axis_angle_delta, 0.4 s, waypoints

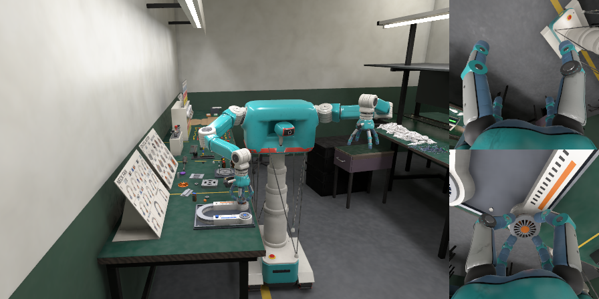R 549 -279 857, -1 1 -100, -97 25 1, 43, tips 0 -28 123, 30 0 122, 0 29 123, -27 0 122. L 394 359 1071, 0 0 -100, 0 -100 0, 126, tips 0 73 123, 73 0 123, 0 -73 123, -73 0 123. Base. Camera 1872 -388 1516, -96 2 -30, 3 100 -2

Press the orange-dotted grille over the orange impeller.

right position: 0.0 0.3 -0.4; rotation: -0.05 1.00 0.00 0.6; gripper: 2.8; thumb: 0.0 1.2 -0.4; index: -1.1 0.0 -0.3; middle: 0.0 -1.7 -0.6; ring: 1.4 0.0 -0.5
left position: 0.0 0.0 0.0; thumb: 0.0 0.0 0.0
base: 0.0 0.0 0.0
